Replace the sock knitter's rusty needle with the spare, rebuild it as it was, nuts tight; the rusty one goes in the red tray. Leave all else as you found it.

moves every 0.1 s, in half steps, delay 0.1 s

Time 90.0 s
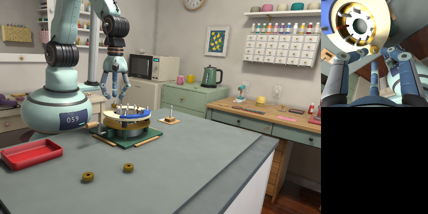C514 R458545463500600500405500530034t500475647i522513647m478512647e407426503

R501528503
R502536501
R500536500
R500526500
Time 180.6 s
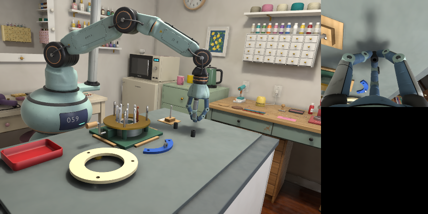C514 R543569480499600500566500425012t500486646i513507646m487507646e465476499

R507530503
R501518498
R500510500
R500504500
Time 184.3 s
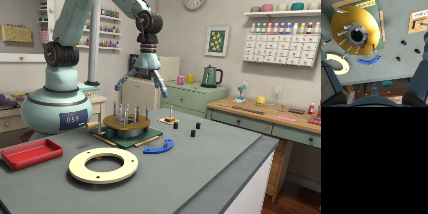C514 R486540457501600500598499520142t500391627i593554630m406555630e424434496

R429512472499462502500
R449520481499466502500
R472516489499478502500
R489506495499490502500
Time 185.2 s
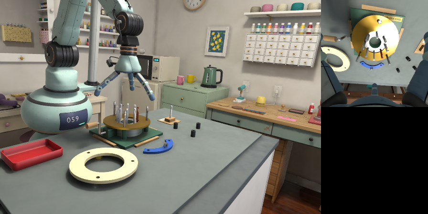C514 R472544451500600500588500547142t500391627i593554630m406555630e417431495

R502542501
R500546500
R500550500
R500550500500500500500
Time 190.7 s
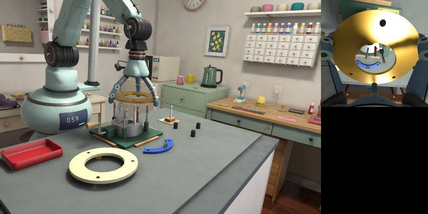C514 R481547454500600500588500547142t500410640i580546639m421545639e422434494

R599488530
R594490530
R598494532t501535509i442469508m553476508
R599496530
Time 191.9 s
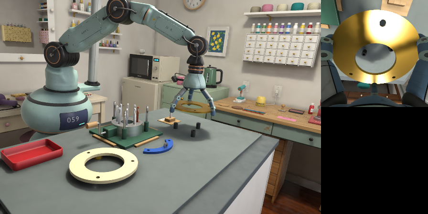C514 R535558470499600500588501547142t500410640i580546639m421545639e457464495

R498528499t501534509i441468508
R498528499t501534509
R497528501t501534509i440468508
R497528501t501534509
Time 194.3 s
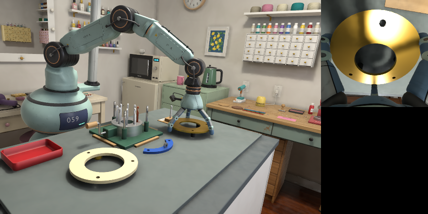C514 R535577470500600500588500547142t500404636i585549636m416548636e462473494

R500486500t500490493i509506494m491506493
R500472500i502501498m498501498
R500466500
R500466500
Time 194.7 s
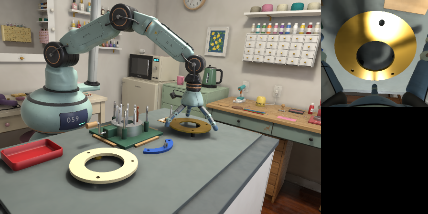C514 R535573470500600500588500547142t500391627i596555629m405555629e461472494

R500480500
R500494500
hold
hold
R500480500t500506505i494497504m506497504
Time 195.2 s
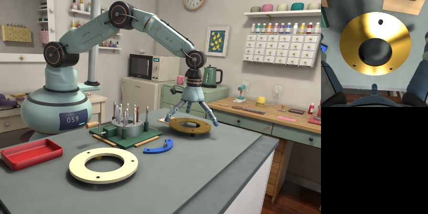C514 R535569470500600500588500547142t500391627i595554629m405555629e460470494

R500460500t500512510i488494509m511493509
R500452500i489494508m511493508
R500452500t500513509i490494507m510494507
R500454500t500512508i490494507m509495506
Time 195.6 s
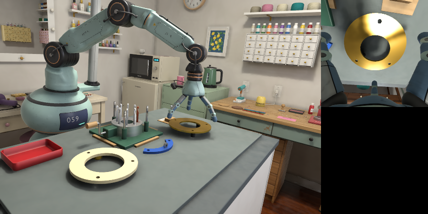C514 R535562470500600500588500547142t500401636i585549636m414549636e458466495

R500452500500504500500t500510507i490494508m510494508
R494458499502528501500t500509506i491495507m509495507
R486458496500552500500t500508504i490494504m510495505
R472462489500564500500t500508502i488493502m512493502
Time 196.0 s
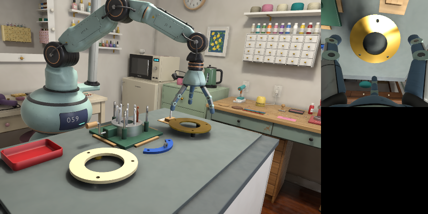C514 R534553470500600500592500540142t500414645i574543645m425543644e456462496

R458466485500566500500t500507500i489494500m510494500
R448474483502566501500t500505500i490495500m510494500
R445478481502566501500t500505500i490495500m510494500
R443482480500564500500t500509500i490494500m511494500
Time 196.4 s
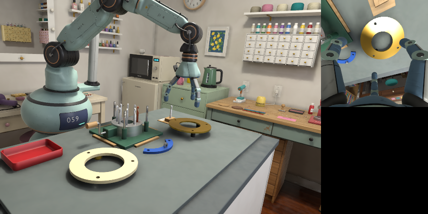C514 R526545467500600500600500492128t500424647i560535647m439535647e449454495

R443486480500564500500t500509500i491494500m510494500
R443490480502566501500t500509500i491494500m510494500
R441492480501568503500t500508500i490494500m511494500
R439494479499566502500t500509500i490494500m510494500
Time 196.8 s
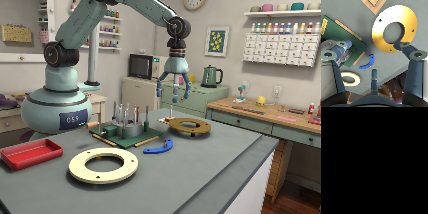C514 R514542463501600500584500446102t500435647i548528647m452528647e440446495

R440496481500564500500t500509500i490494500m510494500
R440498481500564500500t500510500i490494500m510494500
R441500480502566501500t500510500i489494500m511494500
R443500480500566500500t500509500i489494500m511494500
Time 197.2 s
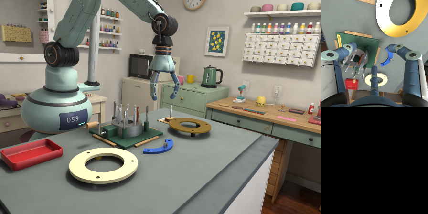C514 R500541459500600500548500412075t500447647i536521647m464521647e432439495

R441502480499566502500t500511500i489494500m511494500
R445504481499566502500t500512500i489494500m511494500
R452508485502566501500t500513500i493496500m509495500
R462512487500566500500t500513500i495497500m505497500
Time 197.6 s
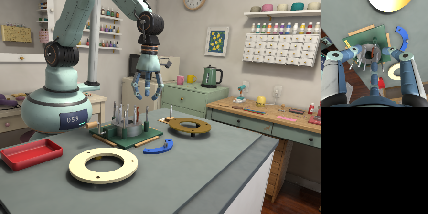C514 R488542454500600500500500400046t500460647i523514647m477513647e425435495

R472514489500562500500t500513500i496498500m503498500
R485512495500538500500t500505499i497498499m502499499
R496508500500512500500t500509496i486492494m513492494
R500504500t500505500i499499500m501500500
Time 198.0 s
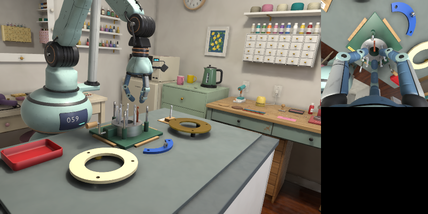C514 R482545452500600500460500408027t500475647i518510647m482510647e422434494

R502502501t500508498i492495496m508495496
R500502500t500515494i484491490m516491490
Rt500499501i505503502m495503502
hold
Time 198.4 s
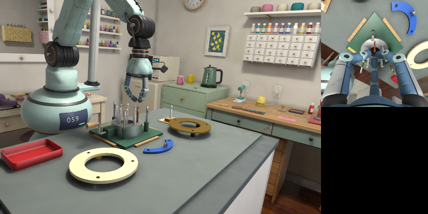C514 R482545452500600500460500408003t500486643i506504642m493504641e423434494

hold
hold
hold
hold
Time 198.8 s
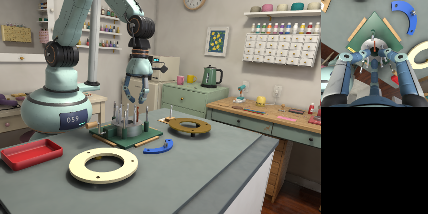C514 R482545452500600500460500408022t500480647i516509647m483510646e423434494

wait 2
R501514498
R501528498
R500540500
R500544500
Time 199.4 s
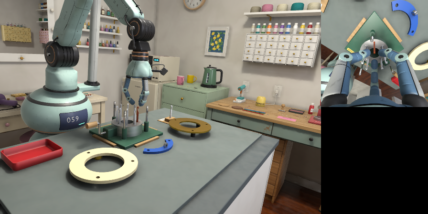C514 R482548452500600500460500408023t500480647i517510647m483510646e424435493

R500532500
R500516500
R499506502
hold
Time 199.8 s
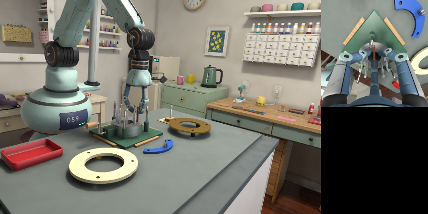C514 R482555452500600500460500408023t500480647i517510647m483510646e427438491

hold
hold
Rt500510500i492495500m508495500
hold
hold
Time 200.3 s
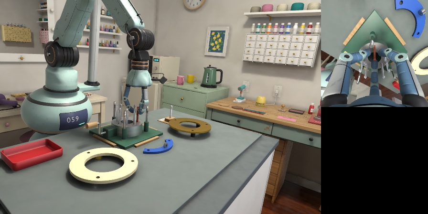C514 R482555452500600500460500408019t500483647i515509647m484509647e427438491

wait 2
Ri497499499m503499500
Rt500502500i496499499m504499500
Rt500502499i496498498m505499499
Rt500503499i495498498m505498498
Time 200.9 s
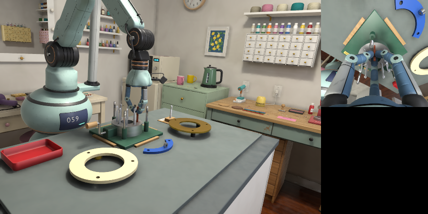C514 R482555452500600500460500408005t500490647i509505647m491505647e427438491

Rt500503498i495498497m505498497
Rm505498496
hold
hold
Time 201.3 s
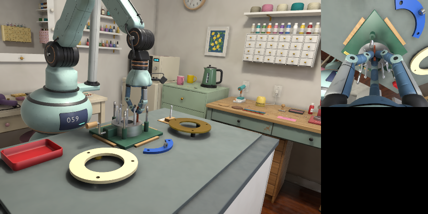C514 R482555452500600500460500408003t500490647i509505647m492505647e427438491

R500494500
R500486500
R500466500
R500446500
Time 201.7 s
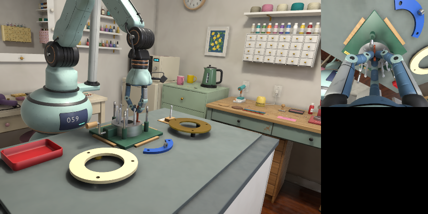C514 R482554452500600500460500408004t500490646i509505647m492505646e426437491

R500438500
R500438500
R500438500
R500444500
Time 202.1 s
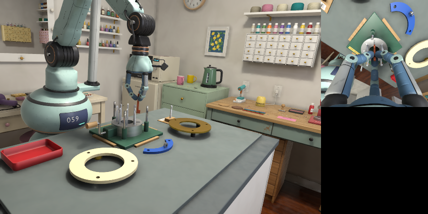C514 R482541452501600500460500408004t500490646i509505647m492505646e421433495

R500464500
hold
hold
R501500498
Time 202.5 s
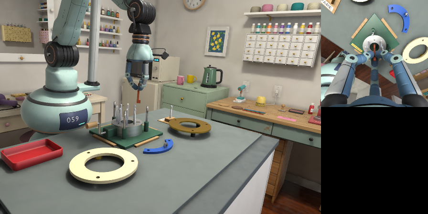C514 R482533452500600500460500408004t500490646i509505647m492505646e418431497

hold
R500500500
R496498498500504500500
R474486484500526500500
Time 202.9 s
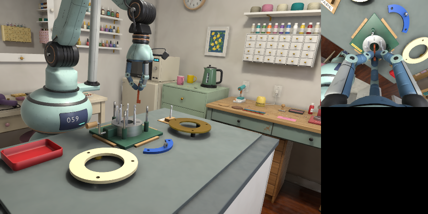C514 R482533452500600500460500409004t500490646i509505647m492505646e419431497

R450476466500550500500
R426484451500562500500
R416500444502562501500
R410510441501562503500
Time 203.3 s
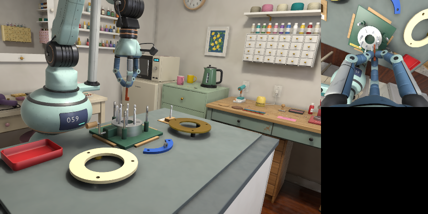C514 R470530444501600500429500429004t500490646i509505647m492505646e413429497

R410516441499562502500
R410520441497564501500
R410524441499564502500
R412528442500562500500
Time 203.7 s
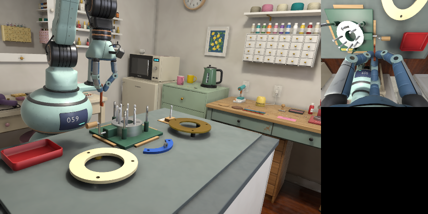C514 R450534431500600500405500470004t500490646i509505647m492505646e407428493

R414530443500562500500
R416534444499562502500
R416540444499562502500
R421546446499562502500
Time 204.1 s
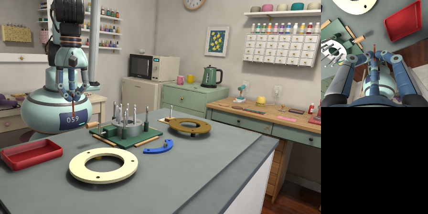C514 R432541419500600501401500516004t500490646i509505647m492505646e404430486

R428550451499562502500
R442554463497562501500
R464550477497556501500
R483532490499536502500
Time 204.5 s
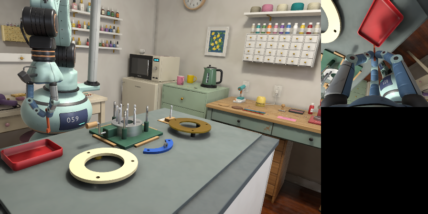C514 R418552410500600500419500559004t500490646i509505647m492505646e401435476

R495512496
R500502500500502500500
hold
hold
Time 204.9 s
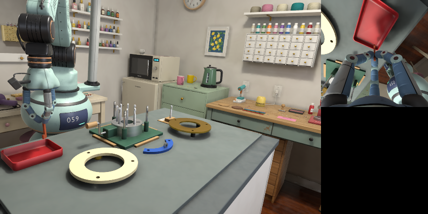C514 R417555409500600500426500567004t500490646i509505647m492505646e401437473

hold
R502514496
R503528493
R503532495
